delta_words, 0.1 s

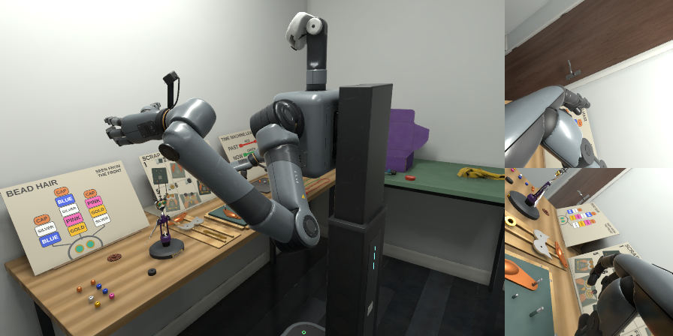R -114 460 1342, -41 90 15, -89 -35 -30, 28, tips 17 16 108, 27 77 109, 6 44 75, -13 41 67. L -293 78 772, -40 -10 91, 88 -33 35, 96, tips 17 13 122, 29 -106 123, 6 -107 125, -18 -107 121. Base. Camera 1378, -1 28 96, 100 4 0

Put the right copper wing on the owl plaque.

R left 4 down 3 away 3 tipaway 0 open 1t500500500i499500500m500500500r500500500 L left 5 down 2 away 4 tipaway 0 B523500506
